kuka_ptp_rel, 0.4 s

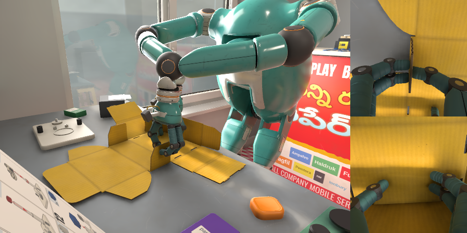R joints 92 34 -85 90 -110 74 -13, 496 -27 19, 15 -2 -99, 6 -100 3, 68, tips 0 -43 144, 12 43 145, -12 42 145. L joints 88 32 -69 63 -108 78 -37, 612 91 39, 12 1 -99, 5 -100 0, 0, tips 0 10 129, 12 -5 130, -12 -5 130. Torso joints 438. Base. Camera 982 539 344, -64 -70 -32, -74 68 0

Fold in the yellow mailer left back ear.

R: PTP_REL {A1 -0.01, A2 0.08, A3 0.00, A4 0.14, A5 -0.04, A6 -0.01, A7 0.06}
R: GRIP(77.2)
R: SET_thumb({thumb_x 0.0, thumb_y -1.1, thumb_z 0.1})
R: SET_middle({middle_x 0.0, middle_y 1.0, middle_z 0.2})
L: PTP_REL {A1 -1.55, A2 4.28, A3 -1.81, A4 13.94, A5 -7.25, A6 -1.58, A7 11.84}
L: GRIP(0.6)
